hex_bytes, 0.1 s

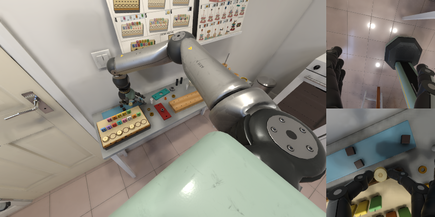R -214 581 523, -5 97 23, 98 0 22, 23, tips 0 -21 145, 23 93 137, 0 19 146, -23 93 136. L -479 401 -48, 0 100 0, 80 0 61, 126, tips 0 76 145, 23 -74 147, 0 -74 147, -23 -74 147. Base. Head -37 51. Camera 661, 0 77 63, 100 0 0

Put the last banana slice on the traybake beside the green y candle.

71488075C8058027E9D86800800800800800800800800800800800800800800800800800800000800800800800800800800800800800800800800800800800800
